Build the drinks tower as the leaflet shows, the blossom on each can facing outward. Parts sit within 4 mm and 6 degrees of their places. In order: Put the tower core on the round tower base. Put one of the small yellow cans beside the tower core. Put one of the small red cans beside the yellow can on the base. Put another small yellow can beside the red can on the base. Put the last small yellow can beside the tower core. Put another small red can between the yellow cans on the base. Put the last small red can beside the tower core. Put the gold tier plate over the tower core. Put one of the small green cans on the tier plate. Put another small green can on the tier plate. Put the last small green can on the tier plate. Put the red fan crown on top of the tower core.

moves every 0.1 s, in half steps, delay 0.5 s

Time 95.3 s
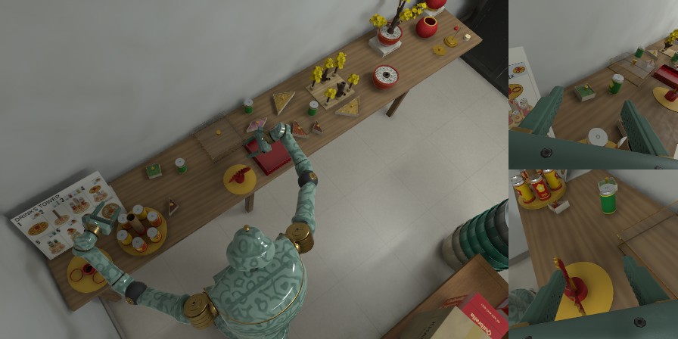C565 R507939477420555477473500596070e579908423 L359911394529528591595500469070e397917300

L500498500502498500500
L498494500506498503500
L494490503513496506500e501506492
L492484503519494507500e500510486
L488478502523492509500e504514483
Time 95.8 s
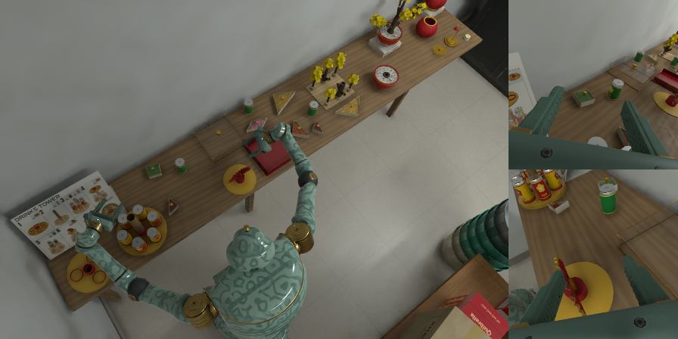C565 R507939477420555477473500596070e579908423 L360911397530526592595500469070e398918303

L484472500530488510500e503520481
L477468497534482511500e507524477
L470464490538478509500e508526473
L465462483539474507500e508526471
L458464475537468505500e509528466
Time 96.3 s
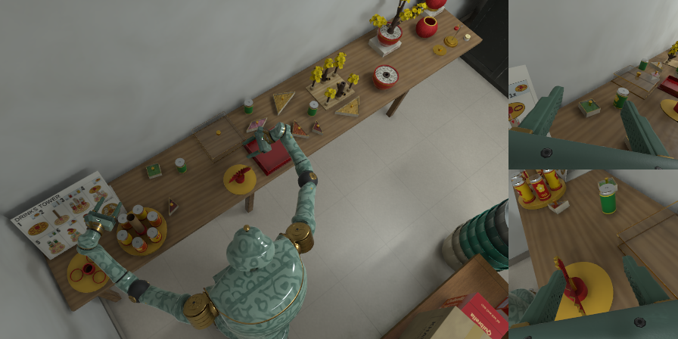C565 R507939477420555477473500596070e579908423 L359908398525517595596507473070e398919301

L451468466536462501500e511528464
L443478455534458495500e513528462
L436494446527454488500e515528460
L433514439520450483500e516526457
L432534433513448478500e516524455
